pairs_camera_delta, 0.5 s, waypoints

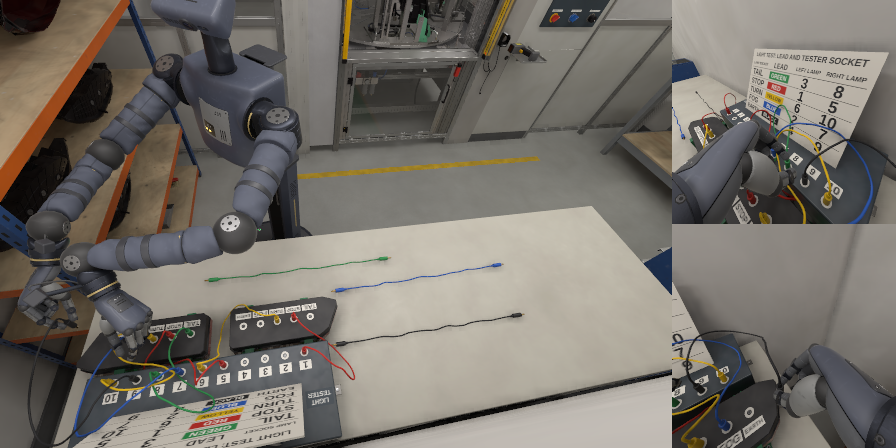R -632 225 702, 41 81 42, -65 59 -49, 1, tips 14 37 124, 16 59 126, 6 45 64, -10 43 56, -22 42 52. L -461 283 657, -14 93 34, -95 -22 22, 5, tips 16 -33 124, 16 -62 126, 6 -43 69, -10 -42 61, -21 -39 56. Base. Camera 908, 6 -60 -79

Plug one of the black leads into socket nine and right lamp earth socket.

R: position x=+57 y=+25 z=+11 rotation rx=-0.1 ry=+0.0 rz=+0.0 grip=-1 thumb thumb_x=+0 thumb_y=+9 thumb_z=-3 index index_x=+1 index_y=-9 index_z=-3 middle middle_x=+0 middle_y=+0 middle_z=+0 ring ring_x=+0 ring_y=+0 ring_z=+0 little little_x=+0 little_y=+0 little_z=+0 | L: position x=+20 y=-70 z=-24 rotation rx=+9.1 ry=+20.0 rz=+1.1 grip=+1 thumb thumb_x=+0 thumb_y=+0 thumb_z=+0 index index_x=-1 index_y=+0 index_z=+0 middle middle_x=+0 middle_y=-1 middle_z=+5 ring ring_x=+0 ring_y=+2 ring_z=+5 little little_x=+0 little_y=+0 little_z=+3
